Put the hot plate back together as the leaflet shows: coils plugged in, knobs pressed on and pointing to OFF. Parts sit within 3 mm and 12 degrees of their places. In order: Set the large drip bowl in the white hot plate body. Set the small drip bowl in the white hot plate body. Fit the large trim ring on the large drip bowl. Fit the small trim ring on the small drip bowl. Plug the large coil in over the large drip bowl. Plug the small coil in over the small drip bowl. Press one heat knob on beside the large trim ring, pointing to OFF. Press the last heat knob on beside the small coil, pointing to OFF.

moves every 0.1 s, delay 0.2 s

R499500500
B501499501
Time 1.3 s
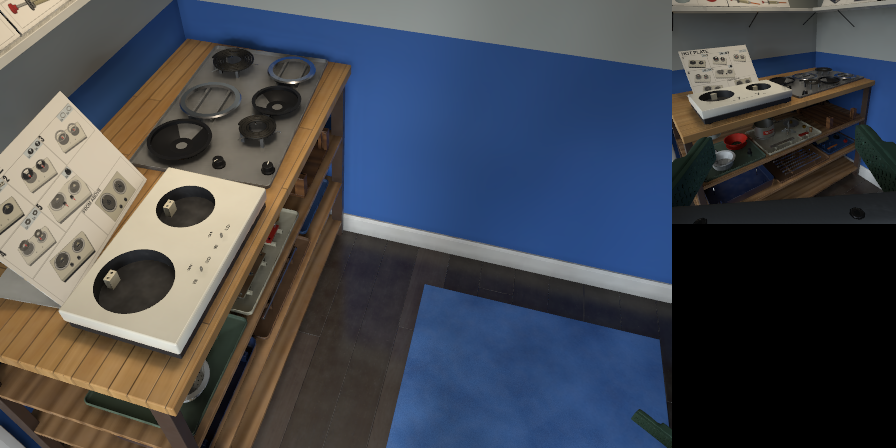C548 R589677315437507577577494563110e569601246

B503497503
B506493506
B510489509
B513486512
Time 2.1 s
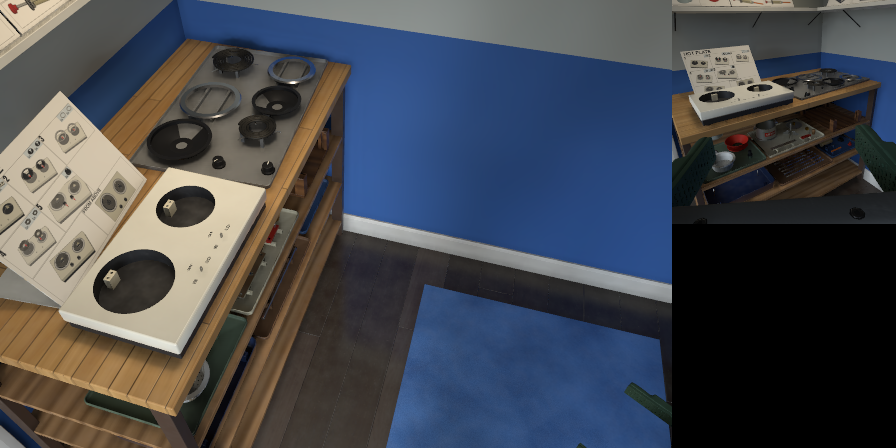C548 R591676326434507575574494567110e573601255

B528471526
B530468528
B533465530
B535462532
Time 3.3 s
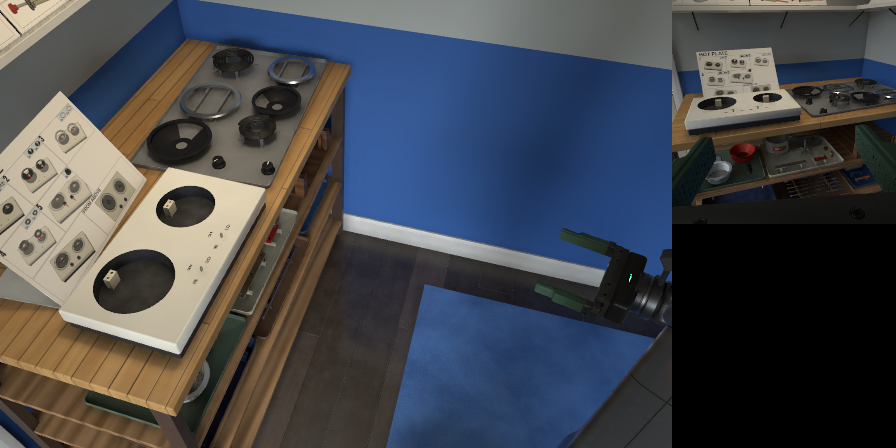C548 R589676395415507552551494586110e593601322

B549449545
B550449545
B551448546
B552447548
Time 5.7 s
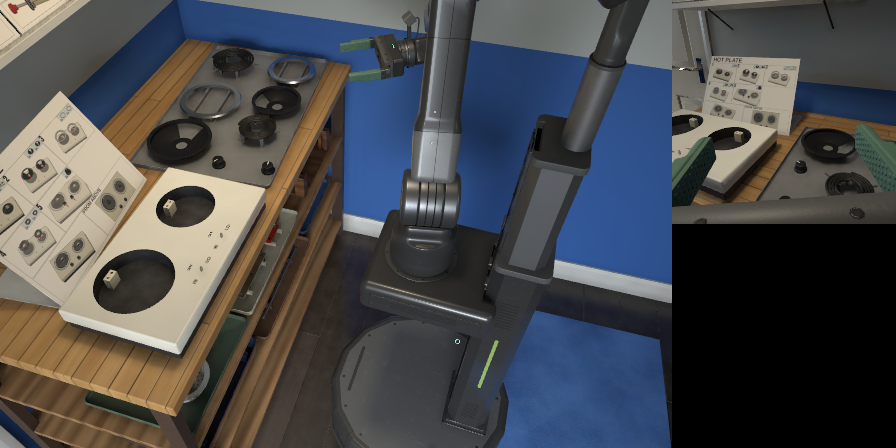C548 R504676540402507482482494598110e557600486

B511487510
B508491507
B505495505
hold
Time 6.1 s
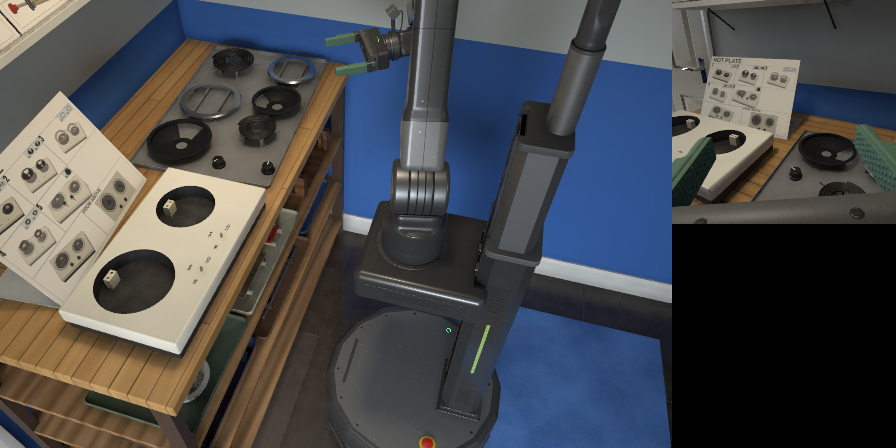C548 R497676545403507478478494597110e551600494

hold
hold
hold
hold
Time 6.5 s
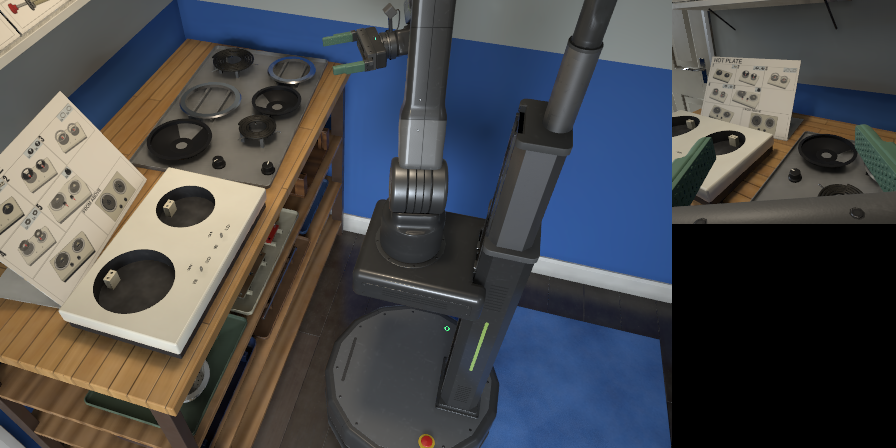C548 R496676545403507478477494597110e550600496

hold
hold
R493505497499501498460
R483510496498501496460
R471515494497502494460
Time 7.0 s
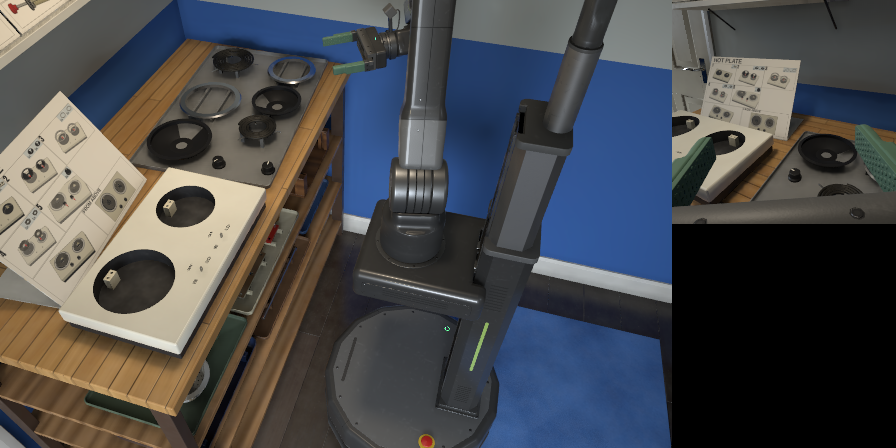C548 R496676546403507478477494597110e550601496

R463520493496503493500
R459523492496503491460
R458524492496502490460
R457524492498502490473
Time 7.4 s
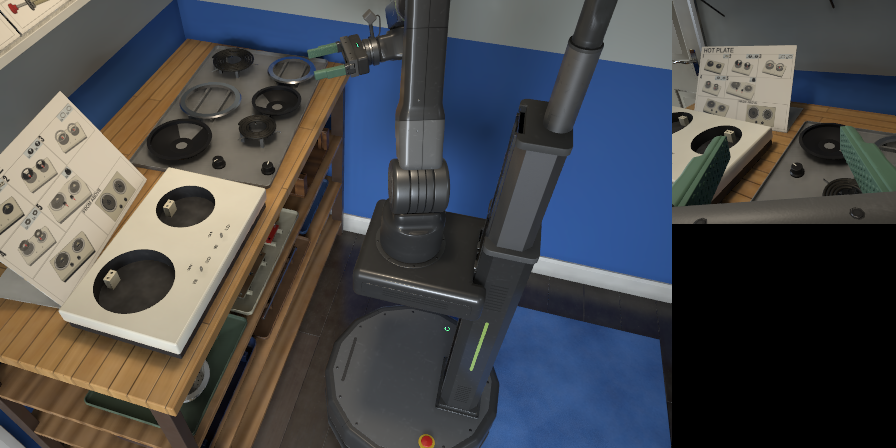C548 R483683544403514480480501598076e546600495

R457524492499503491500
R457524492499503491500
R457524492499503491500
R457524493500503491500
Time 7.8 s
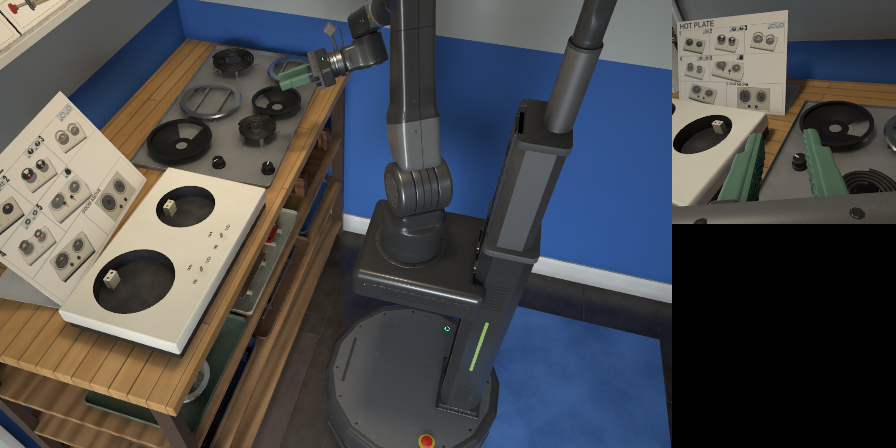C548 R464693541405527482484507598030e537601495

R457524493501503491500
R456523493502504492500
R456523492502504493500
R457523493502504493500
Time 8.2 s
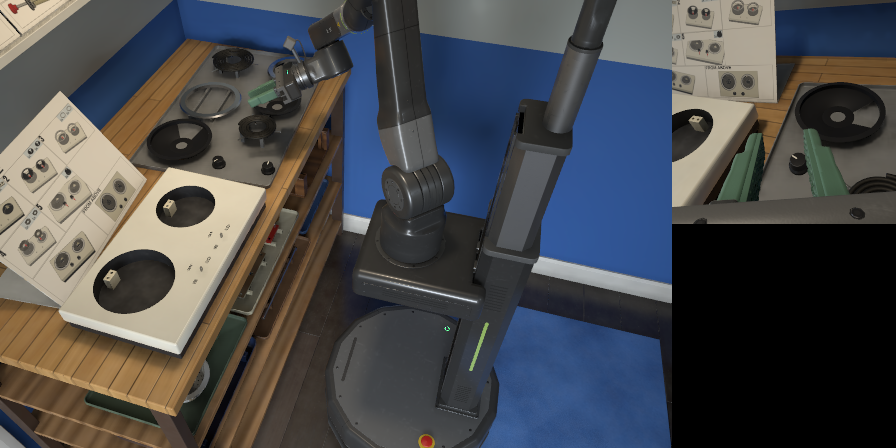C548 R444704538409540486489510599030e527603496

R457523493503505493500
R457522494504506494500
R457522494504506494500
R458522494504506495500
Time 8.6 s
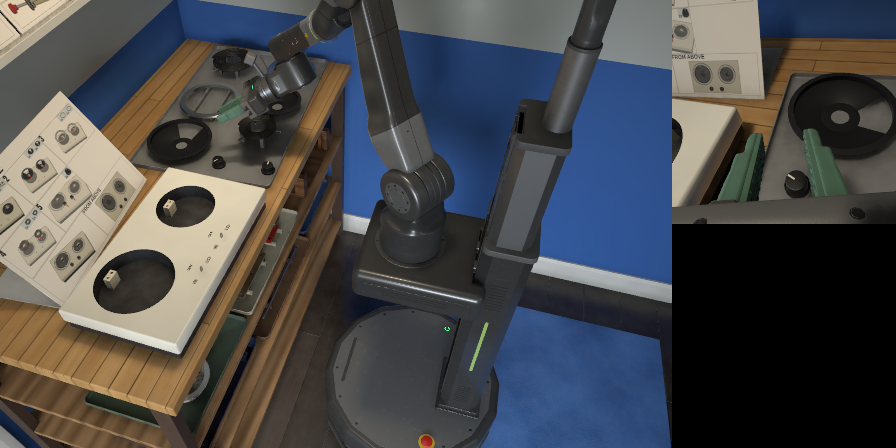C548 R424714535414550493496507600030e514607497

R461520494504506496500
R472516495503505497500
R482510497502504499500
R492505499
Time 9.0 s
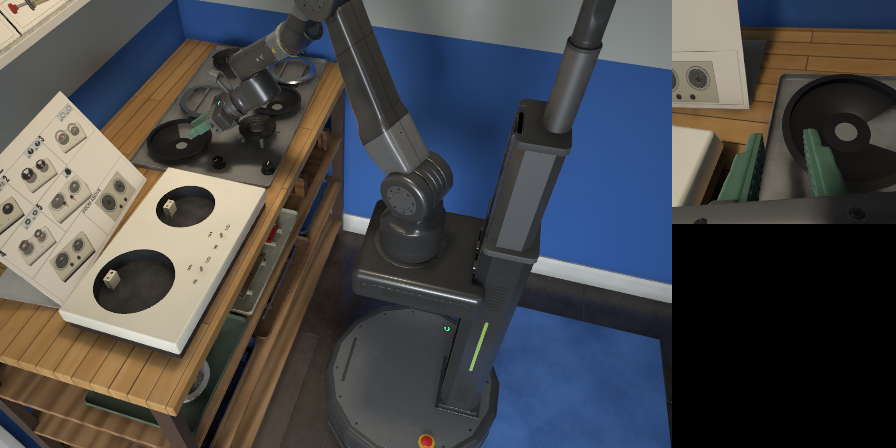C548 R405724532418557503505502600030e501612495

R499502499
hold
hold
R496508499
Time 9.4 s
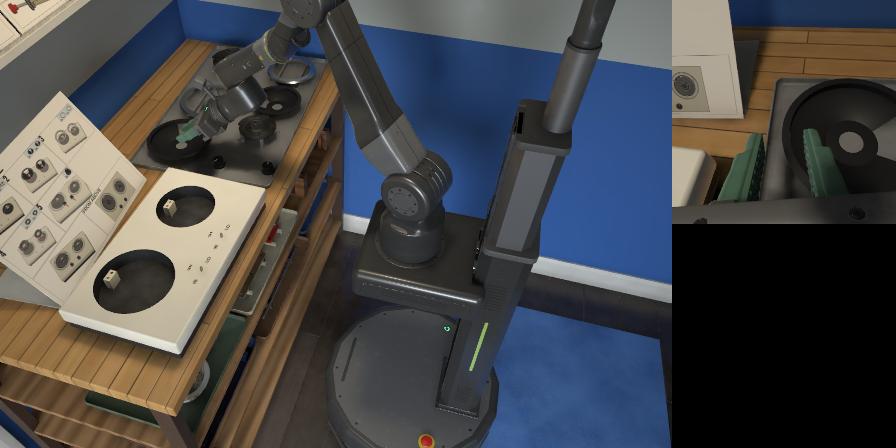C548 R400726532419558507509500600030e497614495

R489516500
R482525500
R479529500
R481527500500500500500
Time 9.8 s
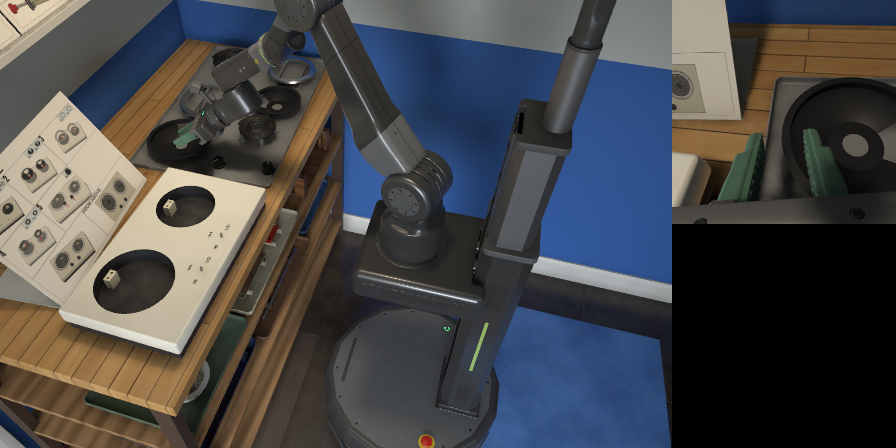C548 R396731532419558507509500600030e494617496

R486523500
R492518499
R497515499
R499512499
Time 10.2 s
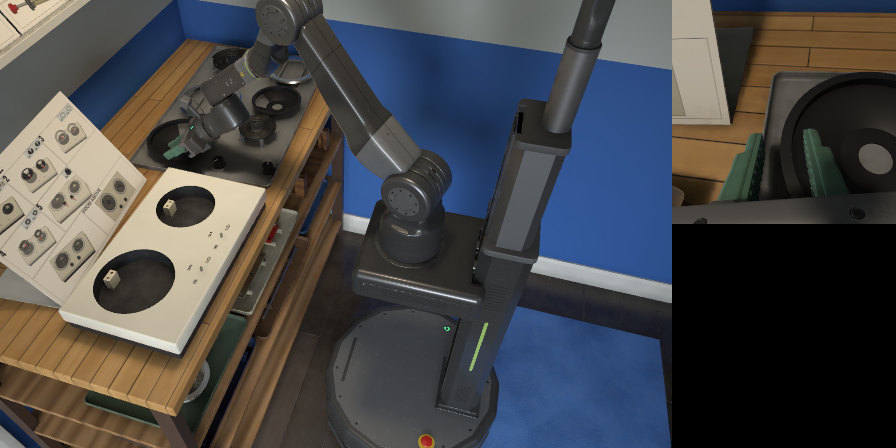C548 R387742533419558507509500600030e484626500

R499511499
R500507498
hold
hold
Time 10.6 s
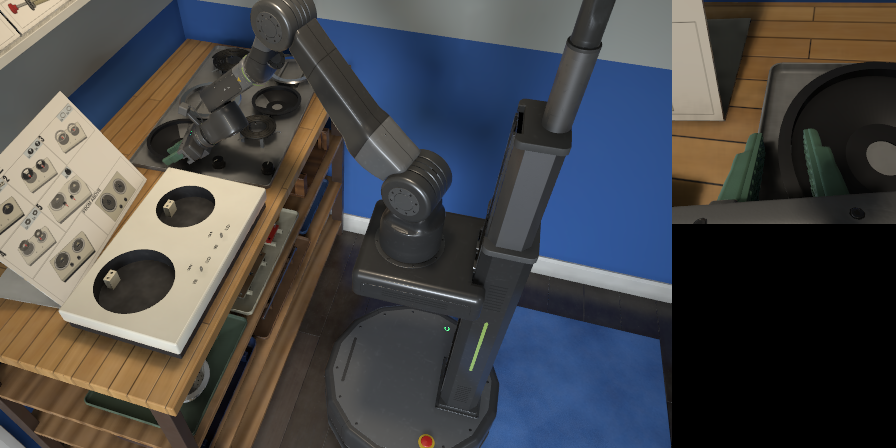C548 R386746533419558507509500600030e481630503

hold
R502502499500500500470
hold
R502501498
hold
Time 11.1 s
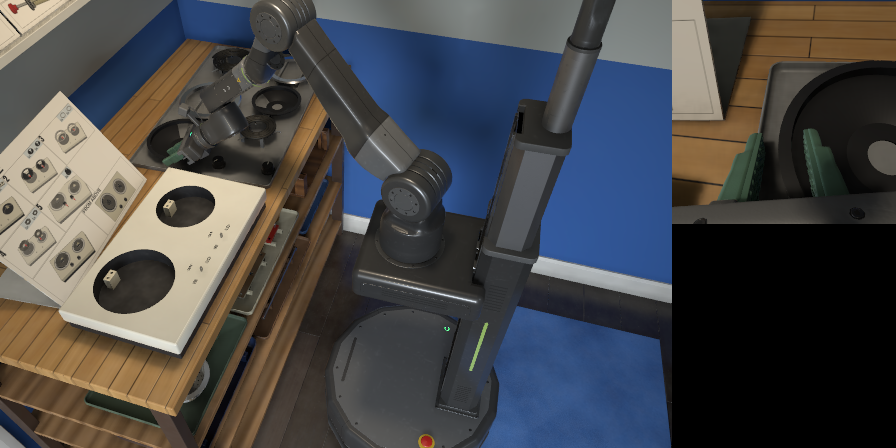C548 R386747533419558507509500600029e480630503

hold
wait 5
R504502497
hold
hold
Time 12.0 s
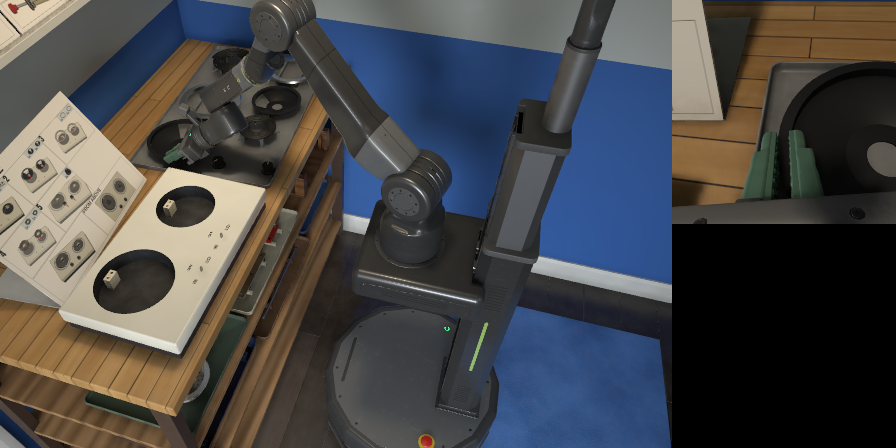C548 R386747533419558507509500600008e480630503

hold
R502492498
R502481498
R502469495
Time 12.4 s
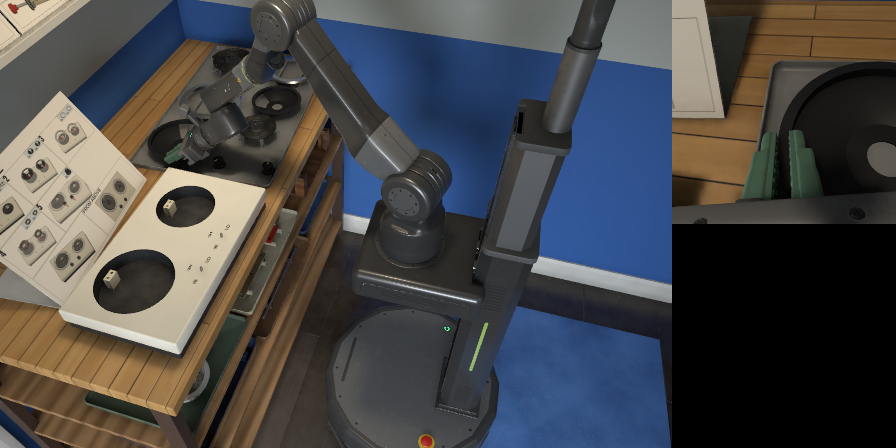C548 R386747532419558507508500600008e480630503

R502462491
R503460484
R503463477
R502473479
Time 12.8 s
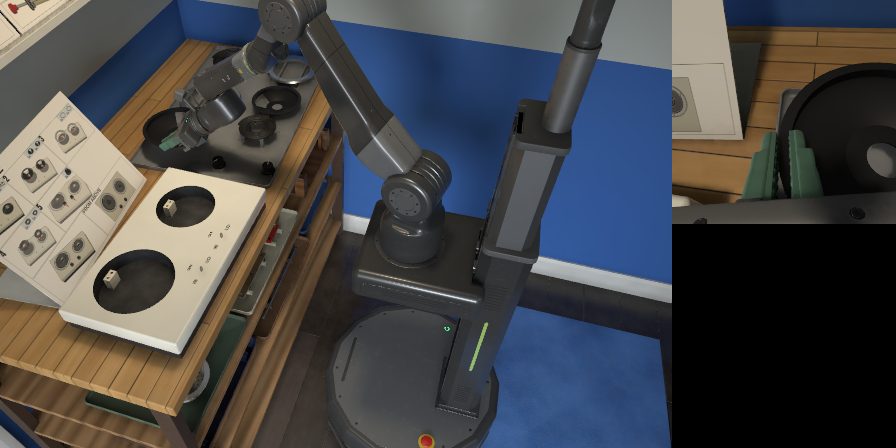C548 R386732530419558507509501600008e486622496

R502483485
R502493493
R502499498
hold
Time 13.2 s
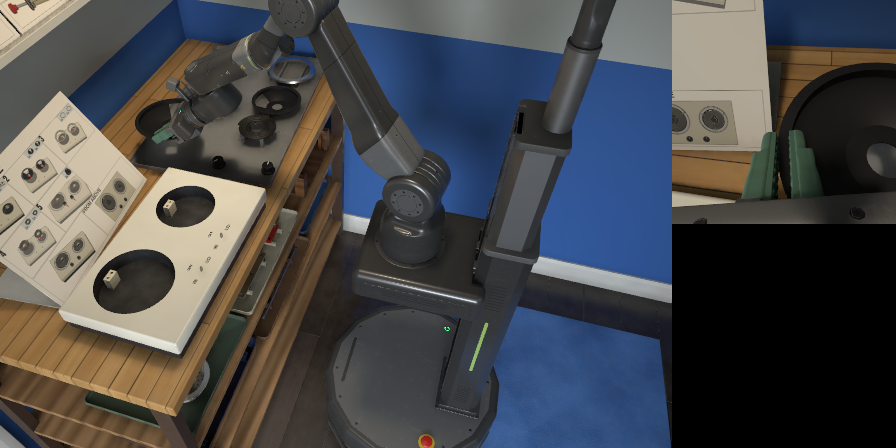C548 R387721522419558507509500600008e492614487

hold
R503501499501500500500
hold
R503500495501498500500
R504499487501495500500
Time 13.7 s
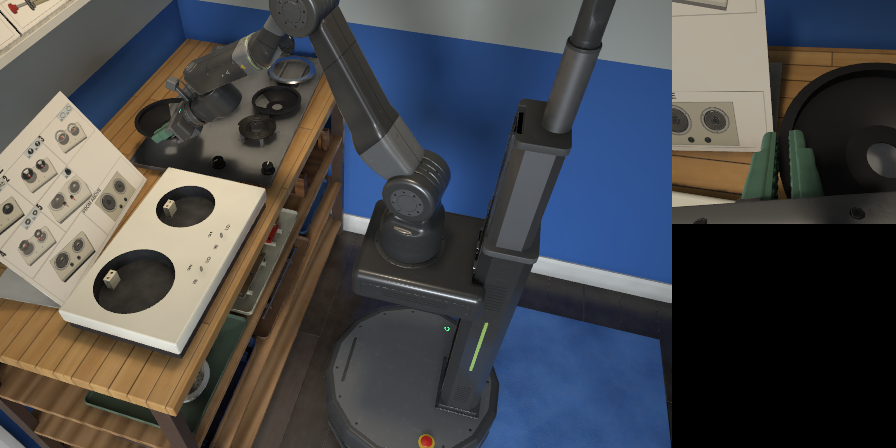C548 R387720522419558507509500600008e493614486

R507496476501490500500
R509494466501485499500
R511493459502483499500
R511493457502482499500
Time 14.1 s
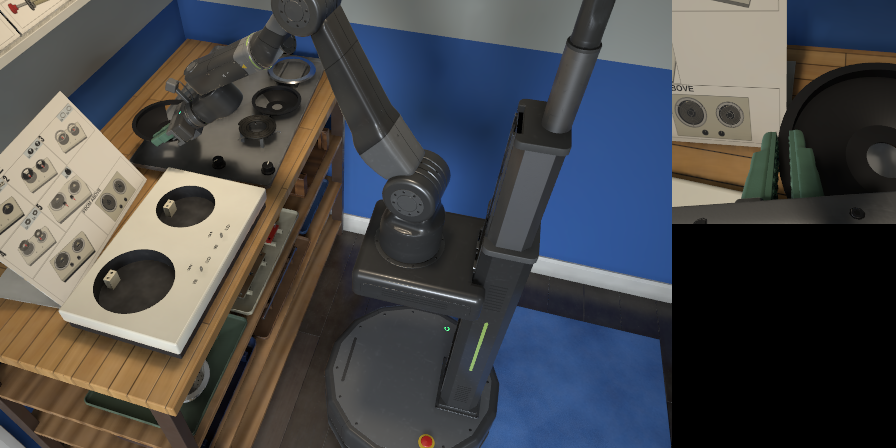C548 R388719517419558501501499600008e494612485

R512494457502481499500
R511495458502481500500
R512497459501482500500
R512498459501481500500
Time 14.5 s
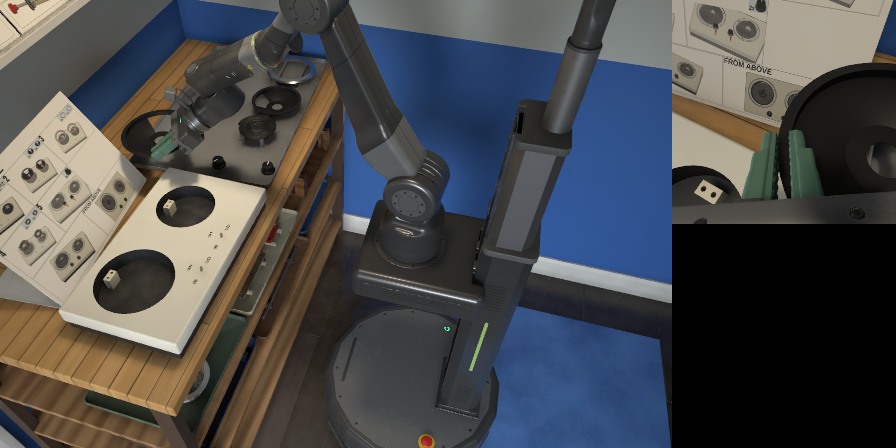C548 R392716498422560481473496596008e498609480

R511499459501481500500
R511501459501482500500
R512502460500482500500
R513503461500481499500
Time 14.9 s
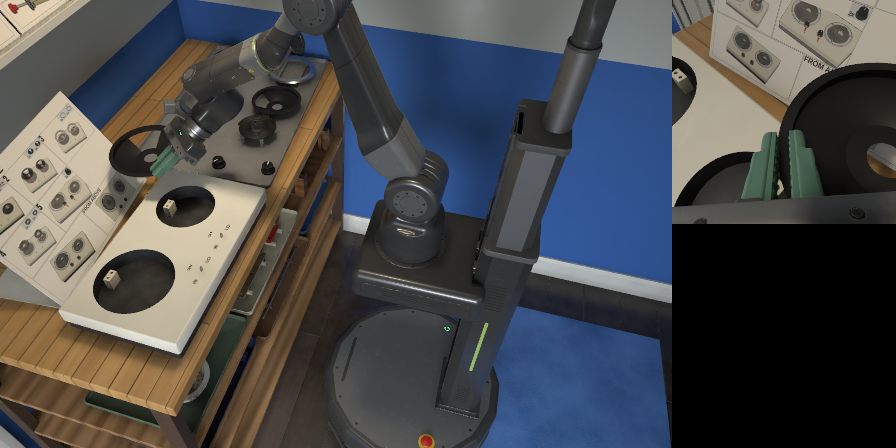C548 R397715480431560461447495585008e499608476

R512505462500481499500
R512507462499481500500
R512508463499482500500
R512508464499482500500
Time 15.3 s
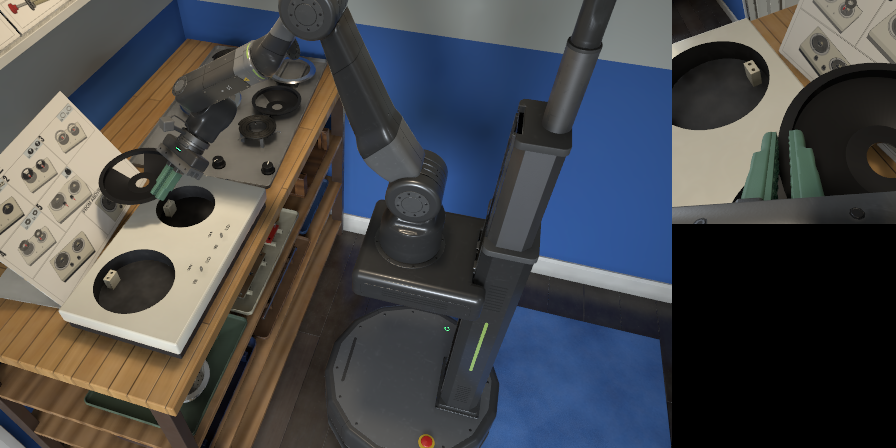C548 R402716463445561443425495567008e497608473

R512509465499481500500
R512509466499481500500
R512510467498482500500
R512510468498483500500
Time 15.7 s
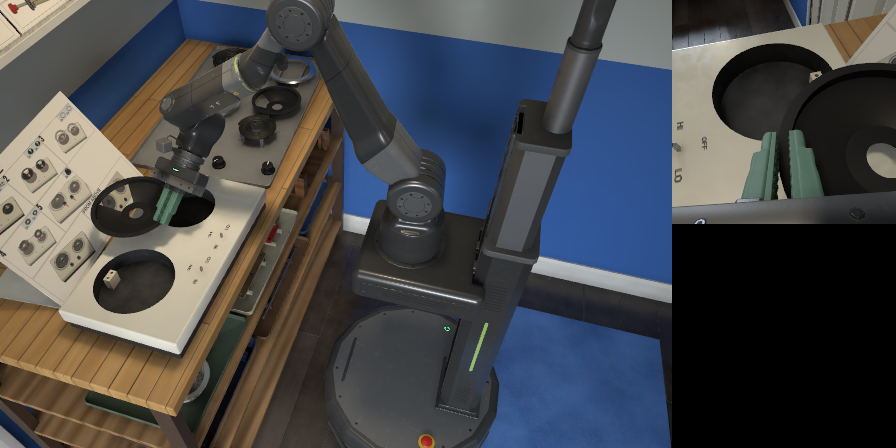C548 R407720447464561429410497543008e491611470

R511508473498486500500
R508506481499490500500
R505503490499494500500
hold
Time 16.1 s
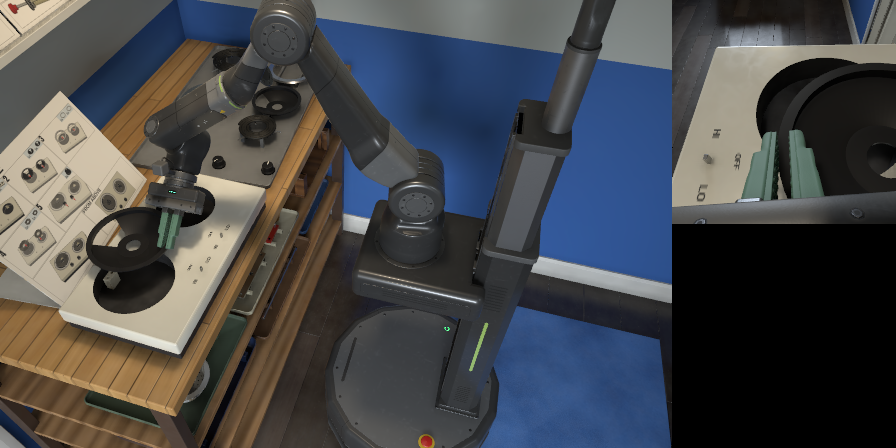C548 R411724434482559421402498520008e484616465

hold
hold
hold
hold
R501500501
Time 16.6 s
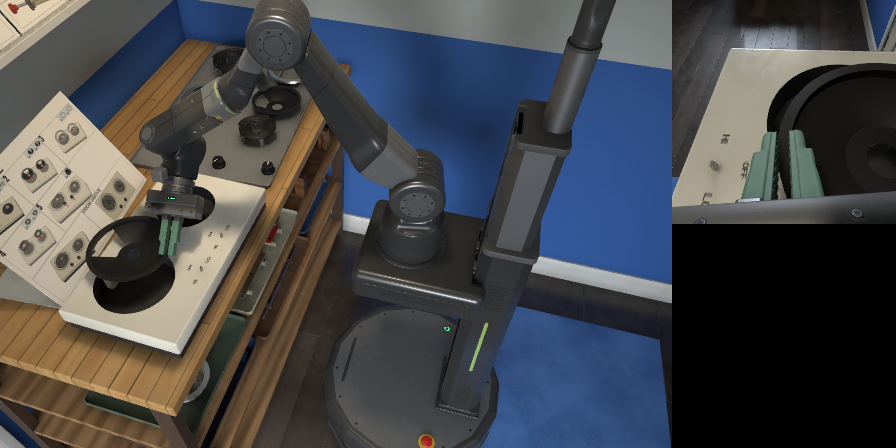C548 R413725430489558419401499513008e482617464

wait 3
R503500492
R505501484500500500500
R506502475500500499500
R507504471499500499500
R506506477499501499500
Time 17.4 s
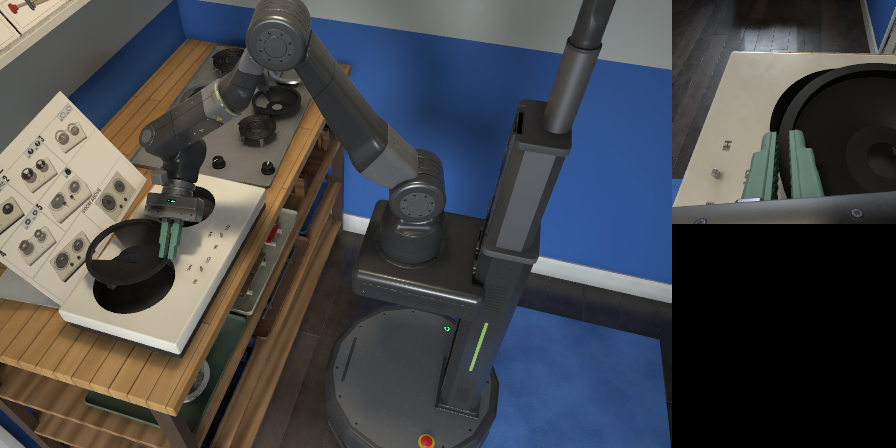C548 R413725427489558419401499513008e483616463

R505508486
R503510493500500500500
R502511497
R501510499
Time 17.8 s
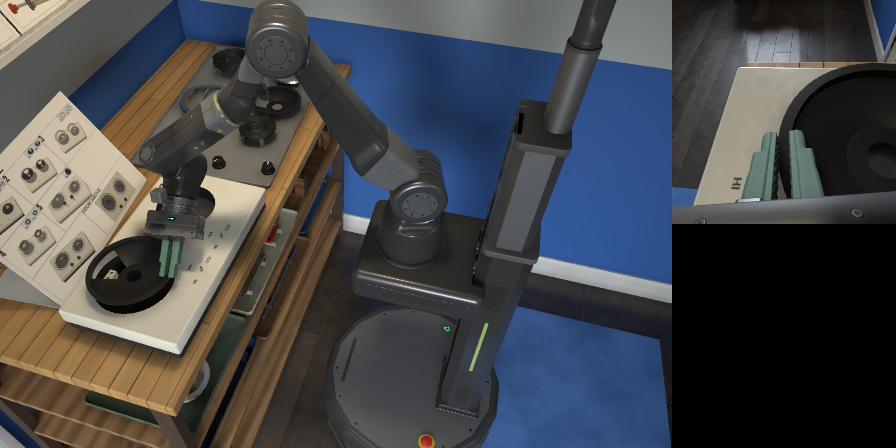C548 R416728417489558419401501514008e482617458

R501508500
R501506501
R501504501
hold
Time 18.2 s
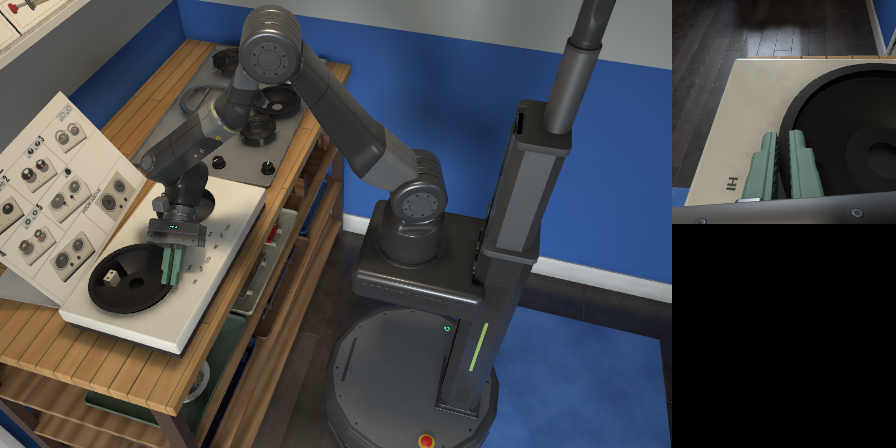C548 R416732416490558419401501514008e479619458

hold
R501500500
hold
R501500500500500500516
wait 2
